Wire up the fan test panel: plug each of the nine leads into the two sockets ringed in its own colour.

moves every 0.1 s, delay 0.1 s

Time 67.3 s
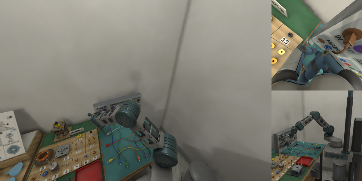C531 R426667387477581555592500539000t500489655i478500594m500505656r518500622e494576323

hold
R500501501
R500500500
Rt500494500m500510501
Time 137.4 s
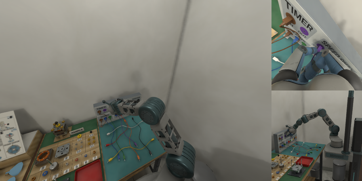C531 R451644405470572563590500543000t500489657i477500594m500509655r517500622e520570322

R495501513
R495501513
hold
Rt500489498m500508500
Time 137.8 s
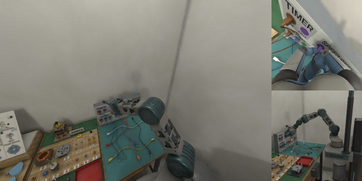C531 R451644405470572563590500543000t500491657i477500594m500510656r517500622e520570323

hold
Rt500489498m500508500
Rt500487499m500508499
Rt500495502m500507501
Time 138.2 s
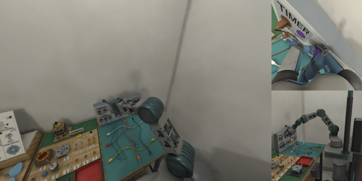C531 R450644407470571563590500543016t500481655i477500594m500516655r517500622e520571322

Rt500500503m500504502
Rm500499502
Rt500504501m500497501
Rt500504501
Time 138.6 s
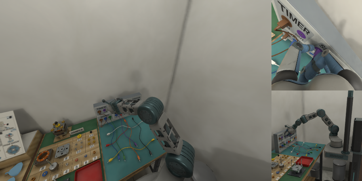C531 R450644407470571563590500543026t500477657i477500594m500522657r517500622e520571323

Rt500504501m500498500
Rt500503500
Rt500500499m500499500
Rt500497498
